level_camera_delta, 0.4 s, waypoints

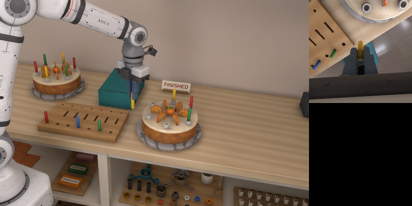R -56 552 967, -1 100 0, 75 1 -66, 11. Base. Camera 752, 2 52 86, 100 -4 0

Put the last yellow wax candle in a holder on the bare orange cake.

R612514481500500499489 B500500500
